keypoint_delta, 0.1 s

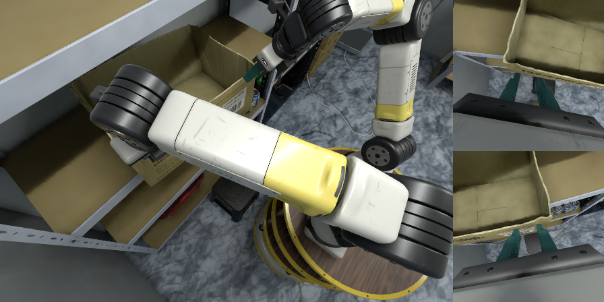R 89 436 484, -34 87 35, 69 -3 73, 36. L -165 439 232, -25 92 29, 74 -2 68, 36. Camera 1724, 2 89 46, 100 -3 0

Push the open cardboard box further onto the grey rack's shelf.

R509532470499498503499498502 L526531498498497503498498502
